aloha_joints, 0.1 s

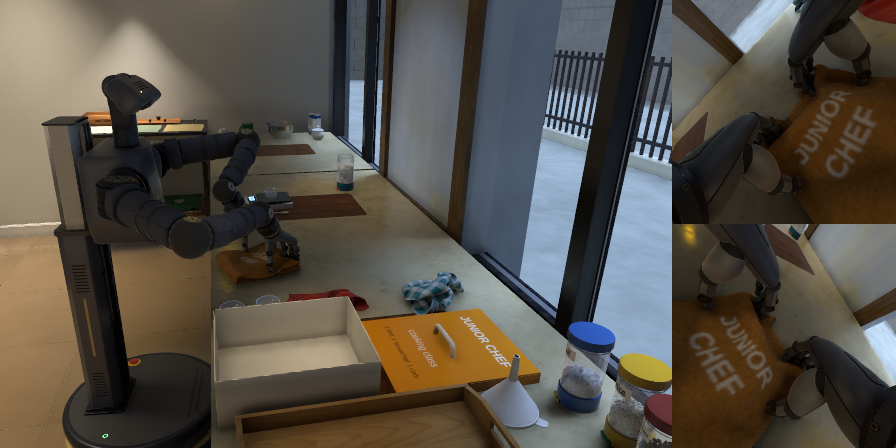R joints 86 53 -96 117 73 -47 16, 484 -117 25, -1 -2 -100, 60 80 -2, 64, tips 15 7 125, 21 86 125, 4 86 125, -13 87 122, -28 89 109. L joints 97 18 -109 126 52 -86 115, 421 9 26, -2 0 -100, -100 -2 2, 64, tips 15 -8 125, 21 -86 126, 4 -86 126, -12 -87 121, -28 -89 109. Torso joints 564. Base. Camera 466 -1576 707, 12 93 -35, 99 -13 1
[1.696, 0.314, -1.903, 2.193, 0.906, -1.503, 1.999, 0.66, 0.015, -0.008, 0.125, 0.021, -0.086, 0.126, 0.004, -0.086, 0.126, -0.012, -0.087, 0.121, -0.028, -0.089, 0.109, 1.493, 0.917, -1.680, 2.036, 1.283, -0.829, 0.278, 0.66, 0.015, 0.007, 0.125, 0.021, 0.086, 0.125, 0.004, 0.086, 0.125, -0.013, 0.087, 0.122, -0.028, 0.089, 0.109, 0.564, 0.000, 0.000, 0.000]

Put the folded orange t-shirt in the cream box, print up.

[1.688, 0.313, -1.909, 2.189, 0.895, -1.500, 2.001, 0.67, 0.015, -0.008, 0.125, 0.021, -0.086, 0.125, 0.004, -0.086, 0.126, -0.012, -0.086, 0.121, -0.028, -0.088, 0.109, 1.486, 0.916, -1.683, 2.033, 1.276, -0.824, 0.278, 0.67, 0.015, 0.008, 0.125, 0.021, 0.086, 0.125, 0.004, 0.086, 0.125, -0.013, 0.086, 0.122, -0.028, 0.089, 0.109, 0.564, 0.000, 0.000, 0.000]
